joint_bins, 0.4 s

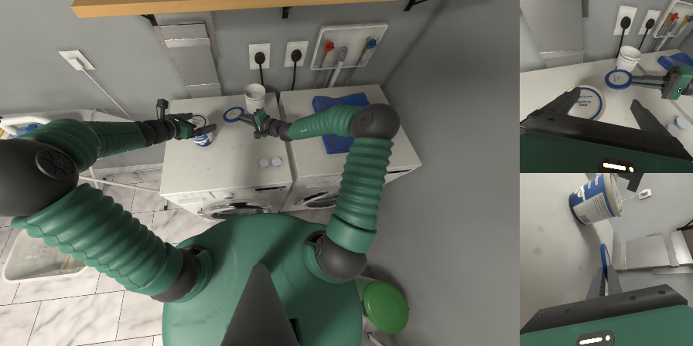R joints 24 56 38 105 129 30 -91, 662 16 101, 66 65 -36, 26 25 93, 8. L joints 33 24 19 117 87 31 53, 599 184 169, 66 -45 -60, -57 -82 0, 110. Torso joints 622. Base. Camera 93 -6 736, 40 -4 -91, -10 -99 0

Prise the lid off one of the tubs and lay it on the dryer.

110 148 109 123 149 145 107 0 152 131 112 137 114 152 109 255 128 128 128 128
